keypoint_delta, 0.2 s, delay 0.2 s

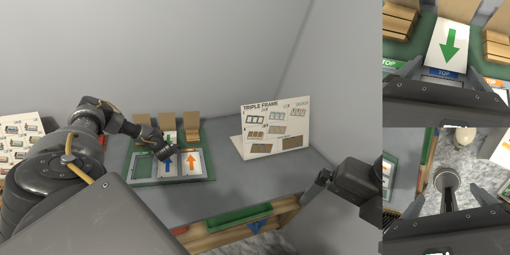R 274 322 112, 0 100 0, 74 0 -67, 110. L -132 695 618, -6 70 71, 100 0 9, 110. Head 42 41. Camera 731, 0 66 75, 100 0 0

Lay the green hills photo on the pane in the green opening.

R500500500 L494465563509565390509564388
